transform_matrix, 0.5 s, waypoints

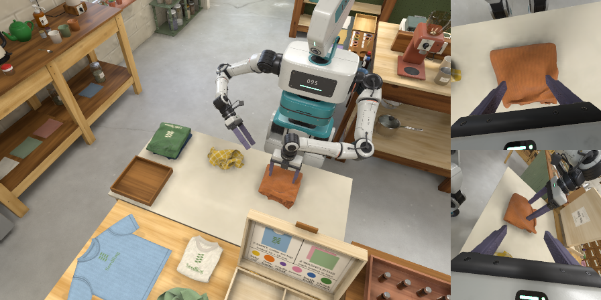R 368 -196 947, 35 78 -53, 82 2 58, 100. L 435 3 869, -1 0 -100, -3 100 0, 105. Base. Camera 1276 68 2018, -59 -26 -76, -40 91 0
right matrix: -0.460 0.818 0.347 0.368 0.629 0.024 0.777 -0.196 0.627 0.575 -0.526 0.947; gripper: 0.100
left matrix: -1.000 -0.030 -0.006 0.435 -0.030 1.000 0.000 0.003 0.006 0.000 -1.000 0.869; gripper: 0.105
base: 0.000 0.000 0.000

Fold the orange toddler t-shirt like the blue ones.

left matrix: -1.000 -0.030 -0.006 0.435 -0.030 1.000 -0.001 0.003 0.006 -0.001 -1.000 0.834
